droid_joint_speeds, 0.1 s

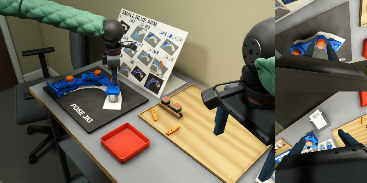R joints 112 71 -86 131 -69 103 -99, 526 -331 299, 0 0 -100, 32 95 0, 110. L joints 108 56 -113 115 96 -79 -159, 704 283 91, 0 0 -100, -58 -81 0, 40. Torso joints 607. Base. Camera 161 -435 663, 56 59 -58, 73 -68 1

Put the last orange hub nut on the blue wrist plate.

[0.00, 0.00, 0.00, 0.00, 0.00, 0.00, 0.00, 0.00, -0.01, 0.01, 0.00, 0.00, 0.00, 0.00, 0.12, 0.59, 0.000, 0.000, 0.000, 0.00]
